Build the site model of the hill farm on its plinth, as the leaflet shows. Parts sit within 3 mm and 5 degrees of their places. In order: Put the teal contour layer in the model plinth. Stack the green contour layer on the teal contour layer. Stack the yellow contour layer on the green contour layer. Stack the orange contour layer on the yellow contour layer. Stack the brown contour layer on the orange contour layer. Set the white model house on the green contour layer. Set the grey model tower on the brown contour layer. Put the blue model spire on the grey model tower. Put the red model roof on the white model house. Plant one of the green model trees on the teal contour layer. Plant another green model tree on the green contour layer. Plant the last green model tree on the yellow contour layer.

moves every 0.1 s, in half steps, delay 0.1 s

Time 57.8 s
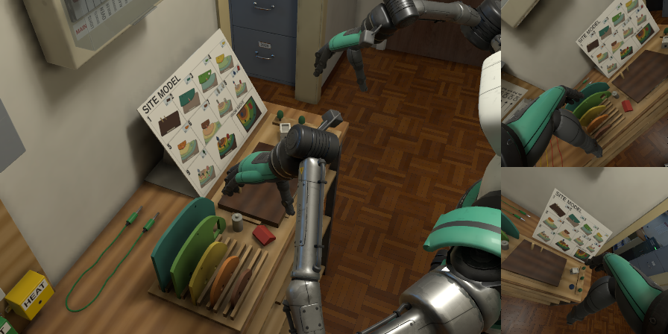C545 R546662484499600500420499560096t515488623i521606624m504606625r487607622l472604602e635647510 L501673404500600500580500440096t515512623i521394624m504394625r487393622l472396602e517666314

hold
B501496506
B505487521
B510476539
B513468550
B513467551
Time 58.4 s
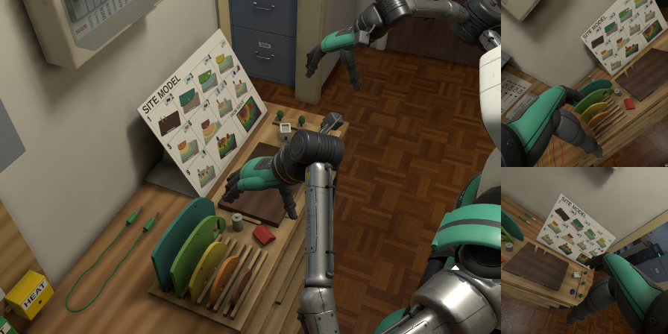C545 R540662484499600501415499553096t515488623i521606624m504606625r487607622l472604602e629647515 L502673401500600501585500447096t515512623i521394624m504394625r487393622l472396602e523666313

B511473543
B507484527
hold
R499496488
hold
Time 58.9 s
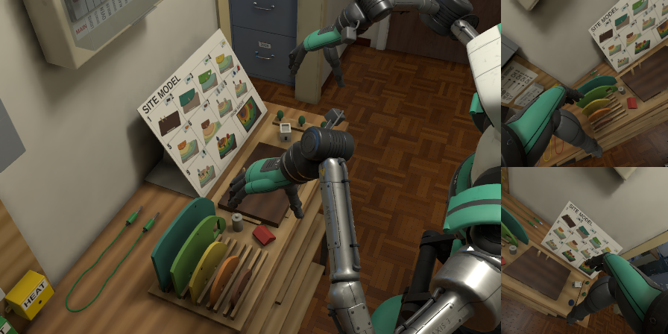C545 R533662486500600500410500544096t515488623i521606624m504606625r487607622l472604602e615647527 L503673399500600500590500456096t515512623i521394624m504394625r487393622l472396602e536666314

hold
hold
hold
hold
hold
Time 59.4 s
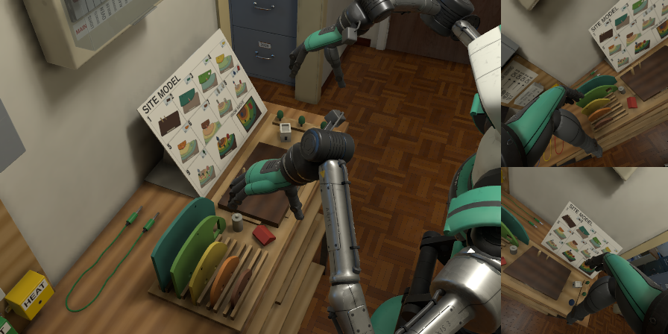C545 R533662486499600500410500544096t515488623i521606624m504606625r487607622l472604602e615647527 L503673399500600500590500456096t515512623i521394624m504394625r487393622l472396602e536666313

hold
hold
hold
R500502496496500500500
R499508486490498499500
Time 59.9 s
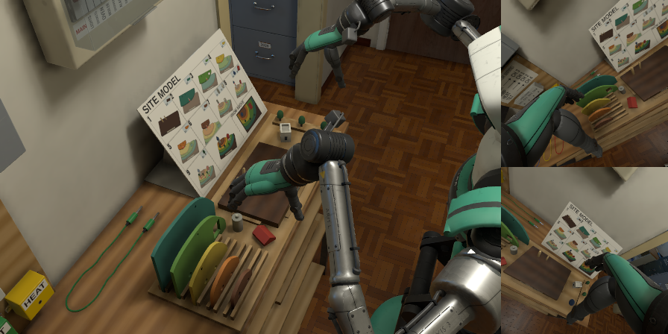C545 R533662486499600500410500544096t515488623i521606624m504606625r487607622l472604602e615647527 L503673399500600500590500456096t515512623i521394624m504394625r487393622l472396602e536666313

R497514476484496499500e502504502
R496520466476496499500e504504502
R498524454466498498500e508506504
R501526444458498498500e506514504
R501524436450500497500e508520506
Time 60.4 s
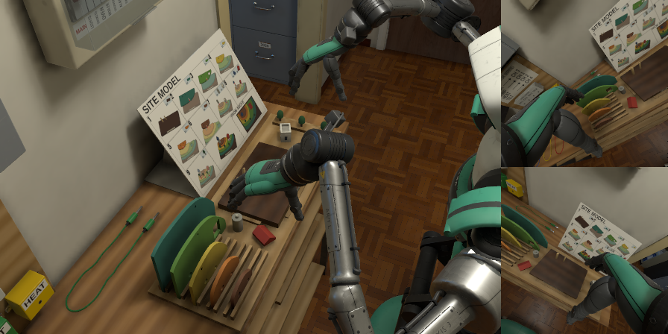C545 R533667476501597478409510540096t515488623i521606624m504606625r487607622l472604602e616648528 L503673399500600500590500456096t515512623i521394624m504394625r487393622l472396602e536666313

R504520426442502495500e512516507
R506512420434506490500e512518507
R509500416425510486500e514518507
R506486418417514483500e516518507
R504468424411518479500e516520507
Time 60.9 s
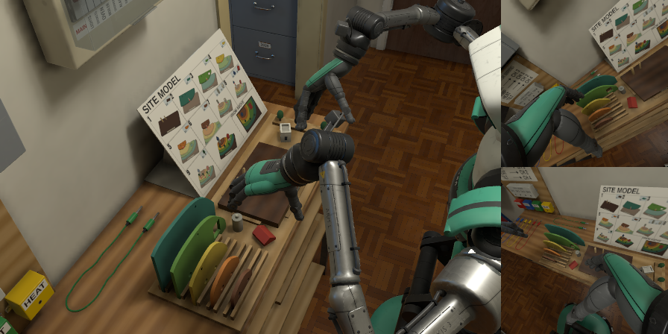C545 R534669453506567426413540529096t515488623i521606624m504606625r487607622l472604602e619653529 L503673399500600500590500456096t515512623i521394624m504394625r487393622l472396602e536665313

R497448438405524475500e516526507
R490424455399528475500e520528507
R481406481395532472500e524526507
R473394511391534470500e528522508
R464392542389538470500e526522505
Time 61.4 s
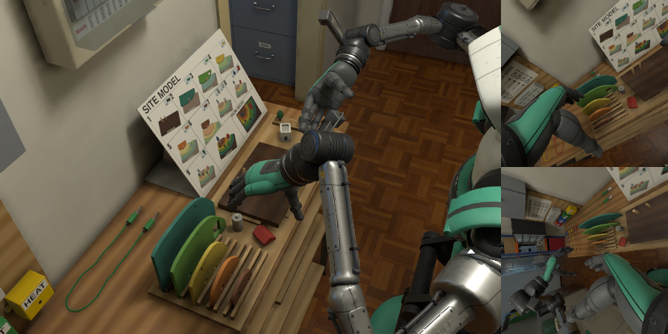C545 R531647440490483402431572495096t515488623i521606624m504606625r487607622l472604602e623659531 L503673399500600500590500456096t515512623i521394624m504394625r487393622l472396602e536666313

R454404576390542466500e526526505
R448426605390544460500e530522506
R447458629390548456500
R452494646392550452500
R462534654395552448500e528522502
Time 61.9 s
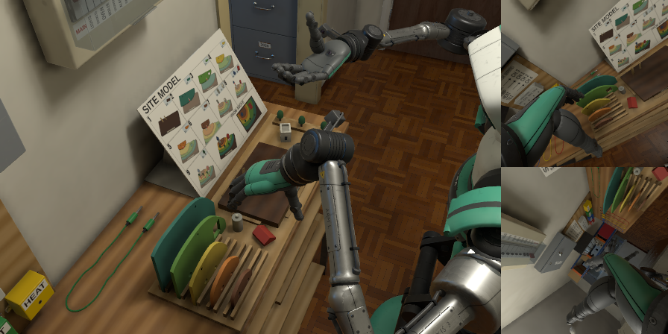C545 R516626468441425470445564447096t515488623i521606624m504606625r487607622l472604602e630664532 L503673399500600500590500456096t515512623i521394624m504394625r487393622l472396602e536666313

R474572653399554446500
R492608642403554443500
R515632625405556441500e530512502
R536646604407556439500e522512499
R552648581401556441500e514512499
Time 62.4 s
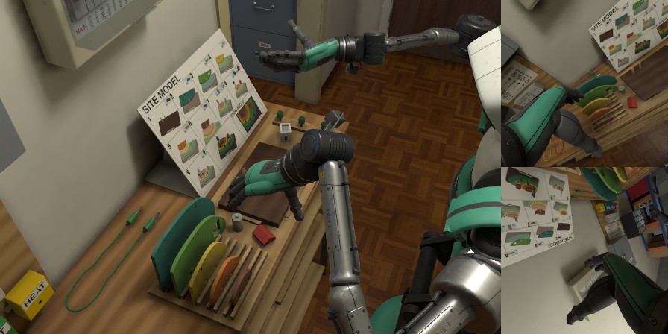C545 R513654508421479558439535429096t515488623i521606624m504606625r487607622l472604602e638668533 L503673399500600500590500456096t515512623i521394624m504394625r487393622l472396602e536666313

R555628555395558448500e500510498
R546596531398558462500
R534562510407554477500
R524540497417552483500
R519524491425548488500
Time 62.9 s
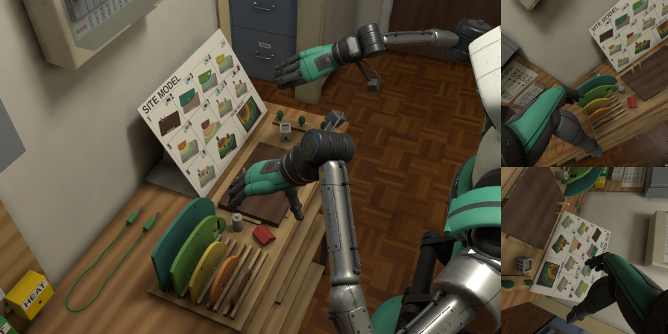C545 R526684519463566565414502449096t515488623i521606624m504606625r487607622l472604602e639671533 L503673399500600500590500456096t515512623i521394624m504394625r487393622l472396602e536666313

R513516487432544490500
R511512485440542491500
R511508483449538489500
R511504483455534490500e482514497
R509504484460528492500e488512497
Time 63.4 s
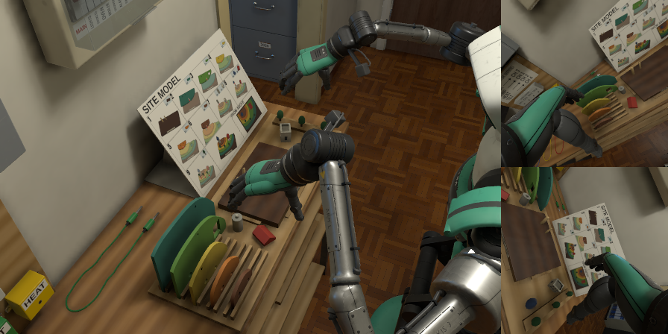C545 R530689514490596526401493488096t515488623i521606624m504606625r487607622l472604602e634673532 L503673399500600500590500456096t515512623i521394624m504394625r487393622l472396602e536666313

R507502488468524492500
R507498490474520493500
R507498490480514493500
R504500492488510495500
R500500496494506498500
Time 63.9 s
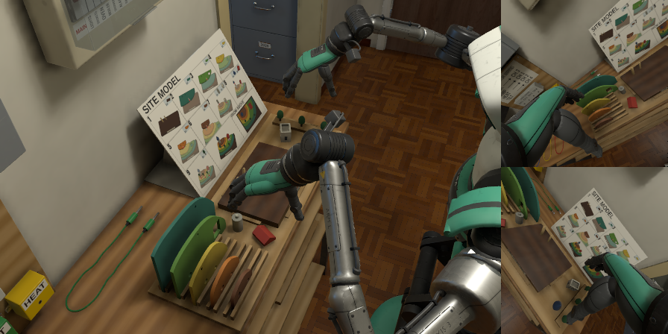C545 R533690510500600502400500508096t515488623i521606624m504606625r487607622l472604602e632674532 L503673399500600500590500456096t515512623i521394624m504394625r487393622l472396602e536666313

R500500500498502500500
hold
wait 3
R500498500r500497501
Ri501500500m501500500r500476499l501488505
Ri502500500m502500500r501442481l504457504
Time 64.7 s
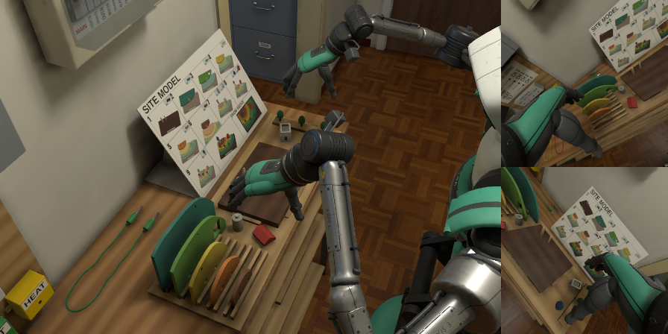C545 R533690510500600500400500510096t515488623i521606624m504606625r487606622l472604602e631674532 L503673399500600500590500456096t515512623i521394624m504394625r487393622l472396602e536666313

Rr502439455l507437481
Ri502500500r503461449l506449456
Rl503477456
hold
Rl500500494
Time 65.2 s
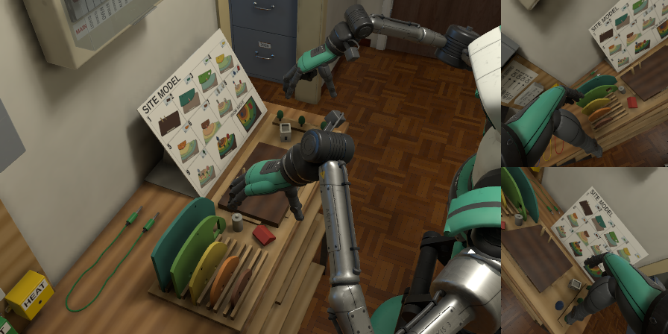C545 R533690510500600500400500510096t515488623i524605624m506606625r490540572l479537569e631674532 L503673399500600500590500456096t515512623i521394624m504394625r487393622l472396602e536666313

Rt500503501i500493501m500496500r500500496l500501497 L492502504t500497501i500503501m500504500r500504500l500503502
Rt500509501i500488501m500491500 L465514514498500498500t500491501i500509501m500509500r500510500l500507504
Rt500511501i500486501m500488500 L437524525498500496500t500488501i500511501m500512500r500512500l500509505
Rt500512500i500488500m500488500 L418530534496500494500t500488500i500512500m500512500r500512500l501509504
Rt500511500i500491500m500488500 L410534537496500496500t500489500i500511500m500512500r500512500l501510504
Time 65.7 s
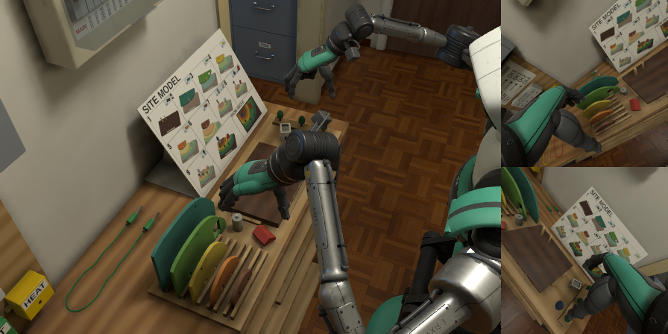C545 R533690509500600500400500510085t515496624i524594626m506598625r490540566l478539560e631674532 L496676401502600499590498456086t515504625i521403626m504402625r488402622l472402606e533668317

Rt500506500i500496500m500494500 L408536537496500496500t500488500i500511500m500512500r500512500l500509502
Rt500507500i500497500m500495500 L410534535496498496500t500486500i500512500m500512500r500512500l500511501
Rt500506500 L410532537496498496500t500488500i500511500m500512500r500512500l500512500
Rt500501500i500501500m500499500 L408534537496500496500t500499500i500501500m500501500r500505500l500505500
Rt500504500i500498500m500498500 L408534537498500498500t500490499i500505499m500503499r500505500l500505500e478496567
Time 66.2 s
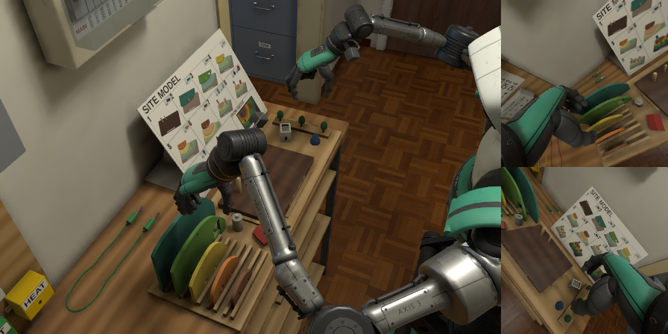C545 R533690509500600500400500510063t515508624i524585626m506587625r490540566l478539560e631674532 L472685411508600496590491457050t515485624i521421626m504421625r488421622l473419609e524671334

Rt499500500i500499500 L412534535498500498500t500499500i500504500m500503500e482492569
Ri500499500 L420534532498500498500t500497500e486492569
Rt500499500 L436536527498500498500t500495499i500503500m500502500
L463536514t500501500i500501500
L488530503t500501500m500501500
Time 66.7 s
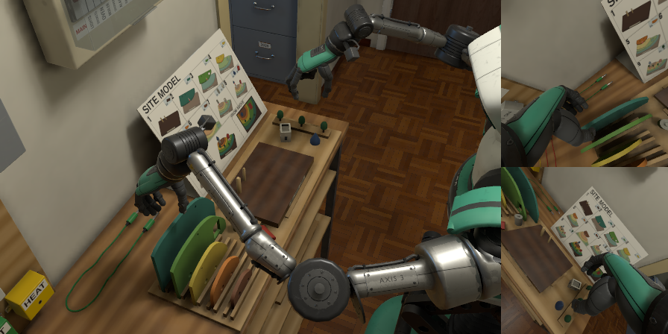C545 R532690510500600500400500510060t515510624i524584626m506585625r490540566l478539560e631674532 L450695420513599493589485457040t515480624i521426625m504425625r488425622l473423609e519670353

L498516500t500502500
hold
hold
hold
Lt500500501
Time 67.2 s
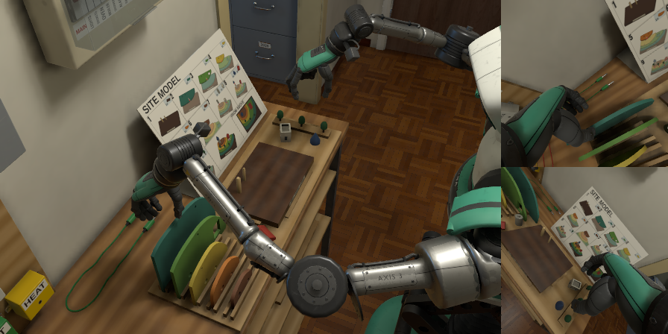C545 R533690509500600500400500510060t515509624i524584626m506585625r490540566l478539560e631674532 L448699420512599493589486457039t515480624i521426625m504426625r488425622l473423609e520671353

hold
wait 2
Lt498510500i500507501m500508501r500508500l500511500
Lt498512499i501512498m500511497r499513497l499512500
Li501513497m500513495r499513497l500512499
Li500513497m500512495r500512496l501512498
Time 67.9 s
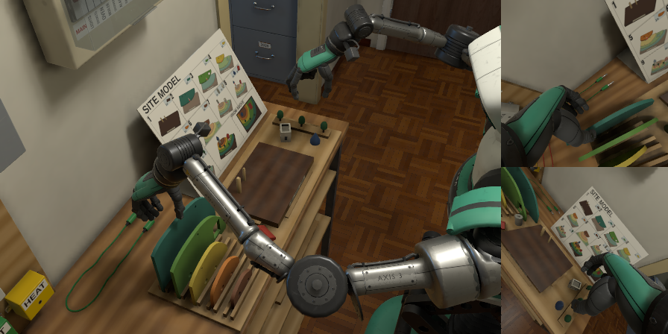C545 R533690510500600500400500510060t515509624i524584626m506585625r490540566l478539560e631674532 L448699420512599493589486457040t514487625i521432626m504432625r487432621l472432609e520671353

Lt500502500i499513495m500512494r501512495l502511497
Li499512495m501511494r502511494l503510497
Li499512494m501511493r502511494l504510496
Li499511493m501510492r501510495l504509495
Li499510493m500510493r501509496l504509495
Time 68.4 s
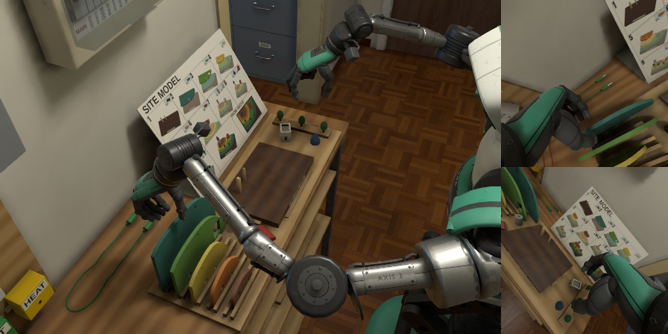C545 R533690510500600500400500510060t515509624i524584626m506585625r490540566l478539560e631674532 L448699420512599493589486457027t513493624i521452618m505451615r489451613l475448605e520671353

Lm500507494r501506497l503507495
Li500505495m500504497l502505496
Li500503496l501503497
L500502500i500502496l501502497
L500514502500498500500i500501498l501502497
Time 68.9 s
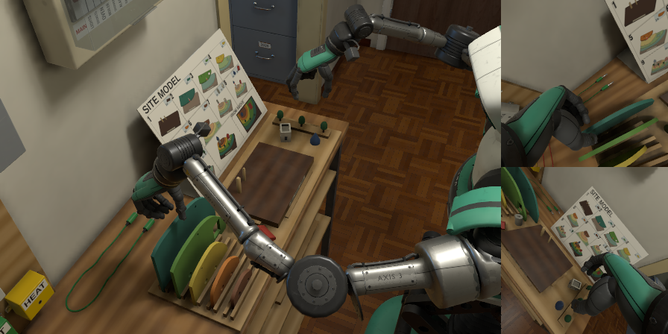C545 R533690510500600500400500510060t515509624i524584626m506585625r490540566l478539560e631674532 L448699420512599493589486457015t513493624i520464609m505461607r490460609l479459598e520671353

L500528502502498500500t500501500l501502497
L500536502l501501497
L500538500
L502534500l500500499
L504526498
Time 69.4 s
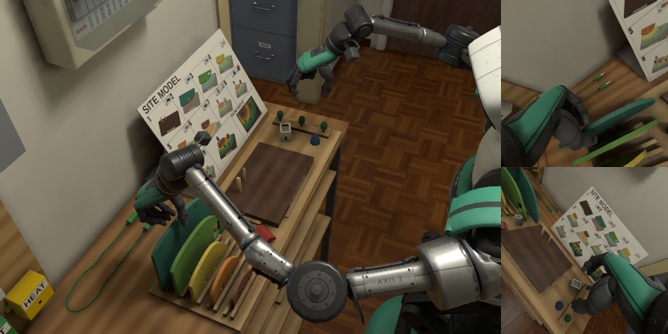C545 R532690510500600500400500510060t515509624i524584626m506585625r490540566l478539560e631674532 L448706421512599494590487458015t513493624i520465607m505461607r490460609l481461594e520675353

L504514498
hold
hold
hold
Lt501485502
Lt502480500
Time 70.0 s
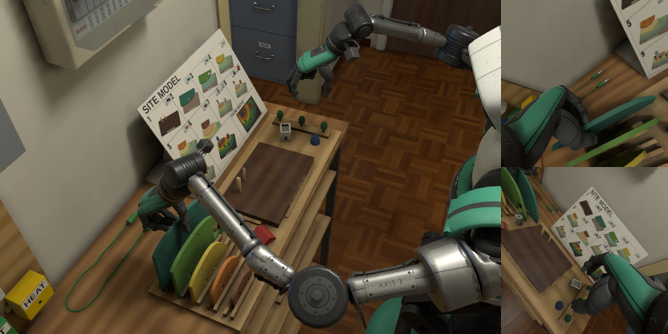C545 R533690510500600500400500510060t515509624i524584626m506585625r490540566l478539560e631674532 L449710421512599494590487458015t513493624i520465607m505461607r490460609l480461593e521677352

Lt502479500
Lt503477497
Lt502476496i500502499
Lt502475495i499505497
Li499507496m501502500
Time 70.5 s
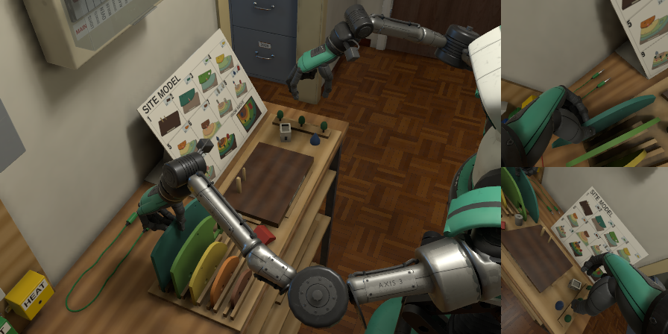C545 R533690509500600500400500510060t515509624i524584626m506585625r490540566l478539560e631674532 L449709420512599494590487458002t515478626i520461609m505460608r490460609l480461593e521677352

Lm501504499
Li499508495m501505498
Li499508494m501506496r500499500
hold
hold
L500476500i500504497m500501498
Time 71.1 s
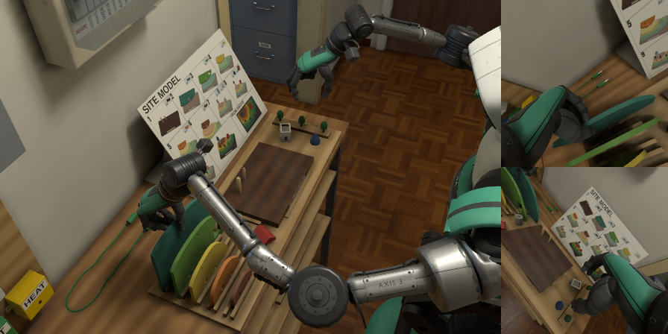C545 R533690509500600500400500510060t515509624i524584626m506585625r490540566l478539560e631674532 L449709421512599494590487458002t515478626i520462610m505460609r490460608l480461593e521677352

L504450502500500502500i500506494m500502497
L518432507503498510500i500509492m500503495
L537432512509498521500m499506494
L551440515513498527500i499509492m499507493e509498446
L559448519514498531500m499508494
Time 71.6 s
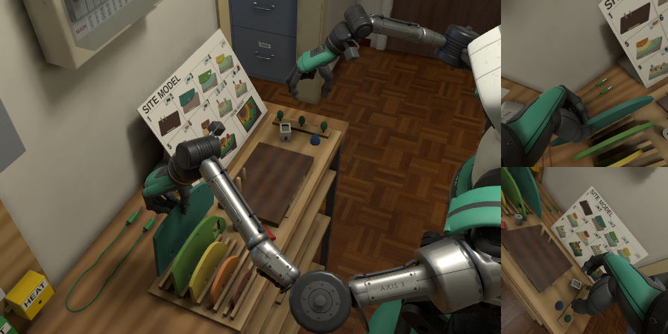C545 R532690510500600500400500510060t515509624i524584626m506585625r490540566l478539560e631674532 L454696423502600498591498458002t515477626i520461610m505459608r490460608l480461593e521674348

L563454521514500533500
L565460524514500533500
L563466525514500531500i500505497m501502500
L561478527514500531500i499508495m501503499
L559492529514498531500i499508494m501505499
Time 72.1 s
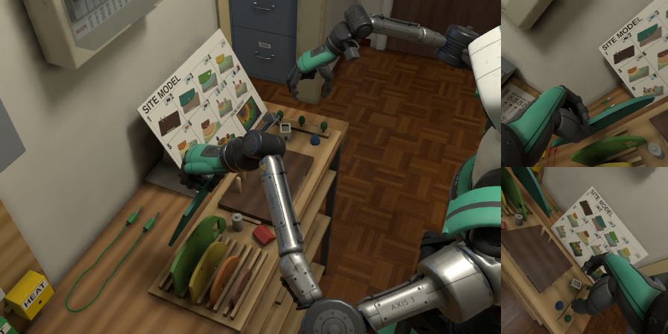C545 R533690510500600500400500510060t515509624i524584626m506585625r490540566l478539560e631674532 L469685429472595512587531461002t515477626i520461610m505460609r490460608l480461593e524676336

L558504531514498533500i499509493m501506497
L556512533514500533500i499509492m501508495
L556518535514502533500m501508493
L556520535514502533500e505532510
L556520535516500533500e505534518
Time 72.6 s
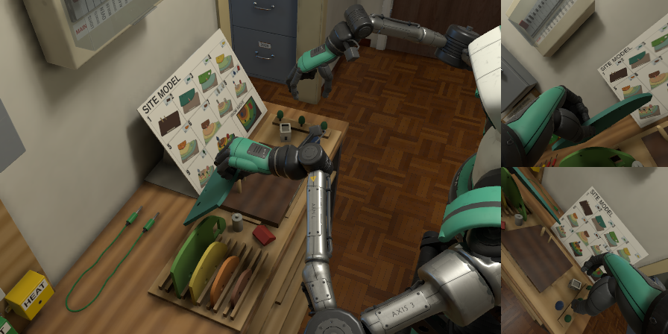C545 R532690510500600500400500510060t515509624i524584626m506585625r490540566l478539560e631674532 L484687439445580524573560467002t515478626i520461610m505461609r490460608l480461593e526683335

L554520535516500533500e507540526
L554522537514500533500e508544530
L554528539514500533500e510546537
L552534541516500533500e512546541
L550542545516500533500e515548547
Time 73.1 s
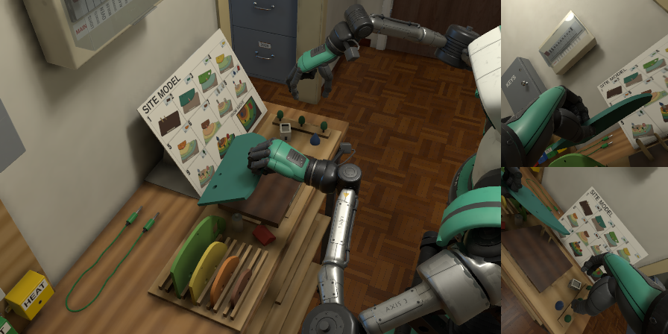C545 R533690510500600500400500510060t515509624i524584626m506585625r490540566l478539560e631674532 L498693449424556533552583478002t515479626i520461610m505461609r490460608l480461593e528694343

L545550549516500533500e519548553
L545558553516502535500e523548559
L543562550514502533500e525544563
L538558546512500529500e525536561
L530550538511500525500
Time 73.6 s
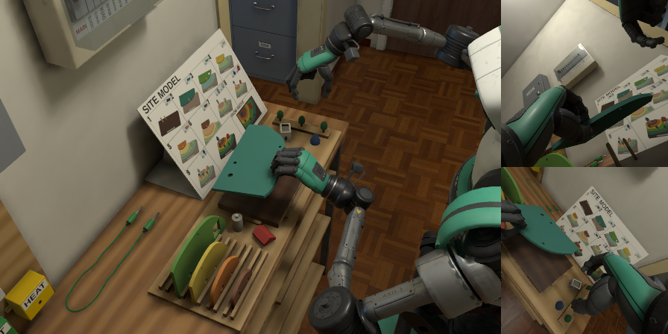C545 R532690510500600500400500510060t515509624i524584626m506585625r490540566l478539560e631674532 L509707463412527539525596490002t515479626i520461610m505461609r490460608l480461593e533707357

L519538523507502516500
L509530511504502506500
L502514502
hold
L500500498
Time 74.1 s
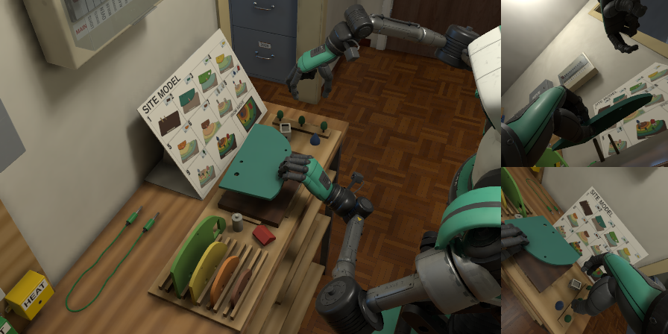C545 R532690509500600500400500510060t515509624i524584626m506585625r490540566l478539560e631674532 L512715467410516541515599495002t515479626i520461610m505461609r490460608l480461593e538712366

hold
hold
L500498500
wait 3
L502504498500502506500
L504510494497506510500
L506510494497506510500
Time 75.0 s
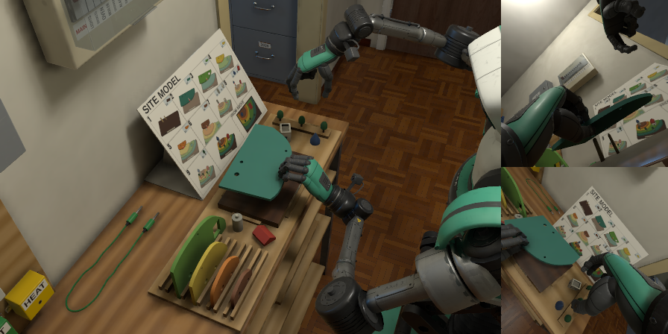C545 R533690510500600500400500510060t515509624i524584626m506585625r490540566l478539560e631674532 L512716467410514542513599494002t515479626i520461610m505461609r490460608l480461593e538712365

L504508494498506506500
L502508498498504504500
L502508500
L502510500500500500500
L500510500500500498500
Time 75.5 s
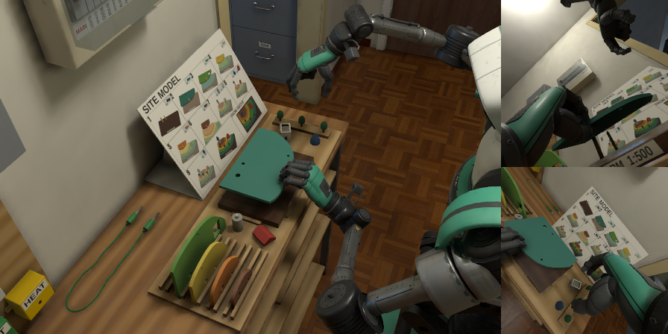C545 R533690510500600500400500510060t515509624i524584626m506585625r490540566l478539560e631674532 L513718466411512545509599492002t515479626i520461610m505461609r490460608l480461593e537711364

L498512500498500496500
L498514500498500494500
L498520500498500494500
L500522500496500494500
L498522500496500494500
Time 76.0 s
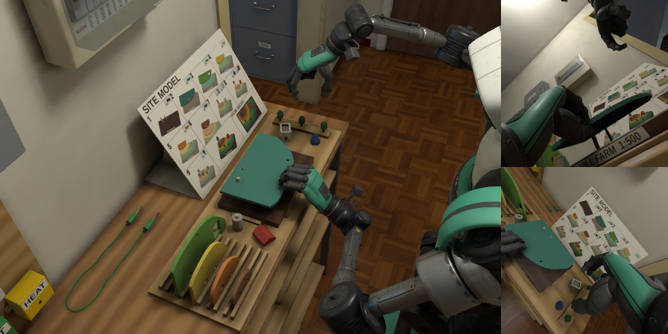C545 R533690509500600500400500510060t515509624i524584626m506585625r490540566l478539560e631674532 L513723466412517544514599490002t515479626i520462610m505461609r490460608l480461593e538713364

L498518500498500494500
L500512500
hold
hold
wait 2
L506500496t501488498i500502499m500500499e496496502
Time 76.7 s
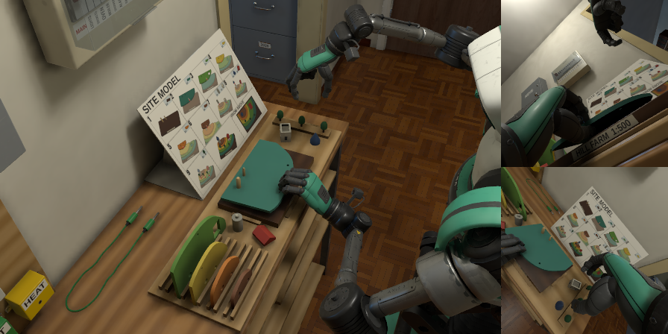C545 R532690510500600500400500510060t515509624i524584626m506585625r490540566l478539560e631674532 L513727467413520544517598489002t515479626i520462610m505461609r490460608l480461593e540714364

L512500493t500499500i500501500m500501500
L519498491t500501500i500499500m500499500r500499500l500499500
L523498491t500502500i500499500m500499500r500498500l499498501
L521498491t500502500i500498501m500498500r500497501l499498501
L517500491t500502499i501496502m500496502r500495502l498496502
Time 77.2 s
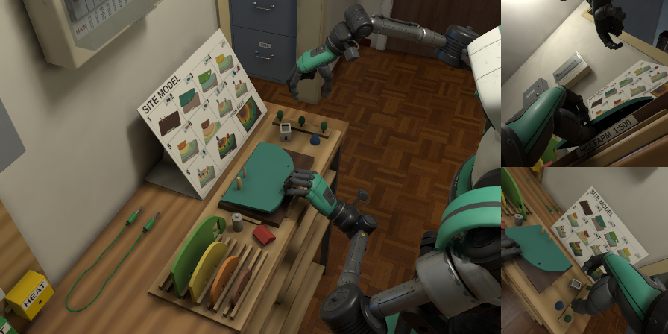C545 R533690510500600500400500510060t515509624i524584626m506585625r490540566l478539560e631674532 L516727465413520544517598489006t515481626i520460610m505459609r490459608l480460594e539714363

L517498491498500500500t500503498i502479510m498483509r500483507l495480511
L517494489498500498500i501476512m499476512r499478508l494477513
L509480484495498490500t500500498i500476509m499480510r499481508l496476511
L499464480491498479500t500498499i499484505m499483507r499486505l498484505
L487452475488498471500t500497500m500490504r499490504l500490501e478474461
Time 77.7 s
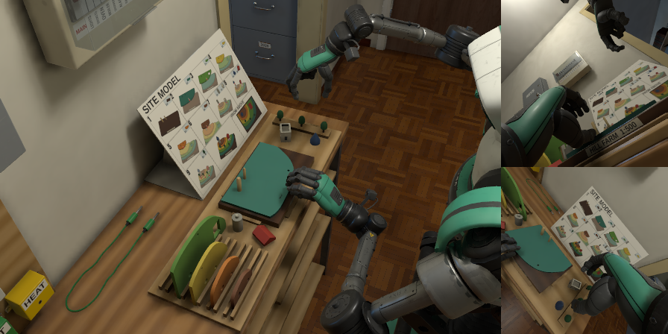C545 R533690510500600500400500510060t515509624i524584626m506585625r490540566l478539560e631674532 L520724462414526543522596486034t515484624i521434623m504435622r489436618l473434608e540714360

L474450471486498467500i500495502r499492503l499492501e474466457
L458452468484498467500m500497501r499495502e475462453
L448458467484498467500t500499500e477460453
L442458467484498465500i500499500m500499500l500499500e476458455
L440460465484498465500m500499500e478454459
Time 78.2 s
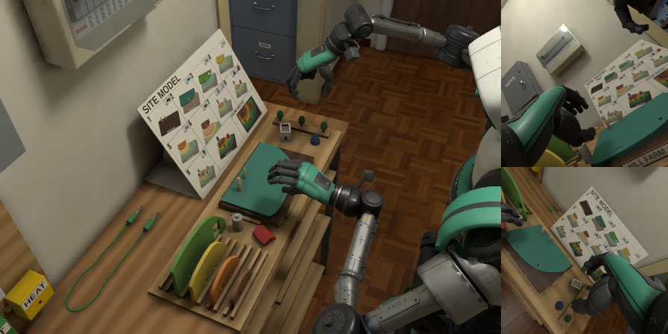C545 R533690510500600500400500510060t515509624i524584626m506585625r490540566l478539560e631674532 L510713453426557536550582473039t515481624i521427625m504427625r488426622l472424610e534705348

L440462465484498465500e480452461
L440462465486498465500e482450467
L440468463486498465500e486450469
L438472463484498465500e488450471
L436474460484498465500
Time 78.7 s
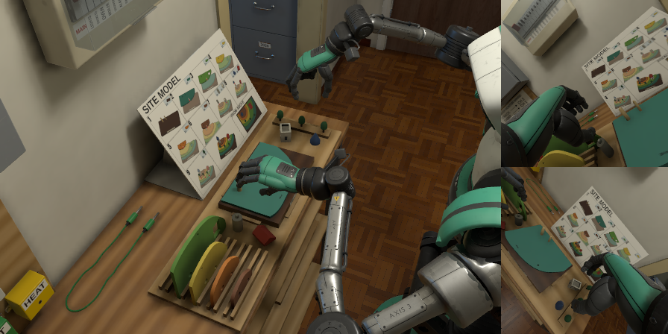C545 R533690510500600500400500510060t515509624i524584626m506585625r490540566l478539560e631675532 L495705443448582525573558464040t515481624i521426625m504426625r488426622l472423609e529692338

L434480458484498465500
L432486454484498465500
L432490452484498465500
L432494452484498465500
L430496452486498465500
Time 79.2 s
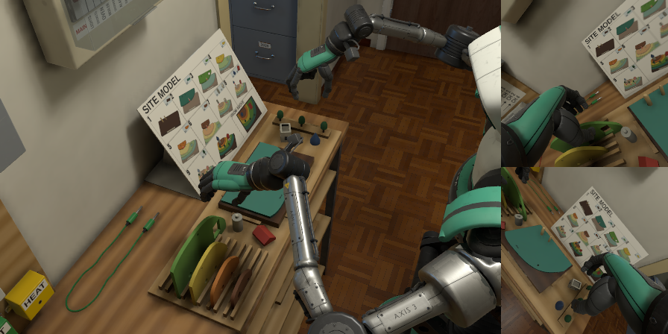C545 R533690509500600500400500510060t515509624i524584626m506585625r490540566l478539560e631674532 L476701429480598509588522459040t515481624i521426625m504426625r488426622l472423609e526681333

L430496452486498465500
L432496452484500465500e485472525
L436500454486500469500
L446506461487498473500
L467520476491498483500
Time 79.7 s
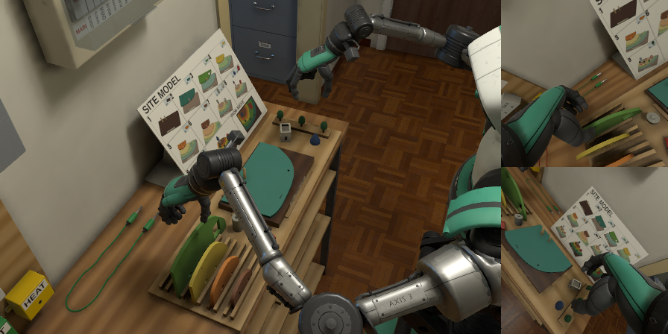C545 R532690510500600500400500510060t515509624i524584626m506585625r490540566l478539560e631674532 L459701416510599496590489459040t515481624i521426625m504426625r488426622l472423609e522675340

L487528489
L496522496
L500506498500500500500
hold
hold
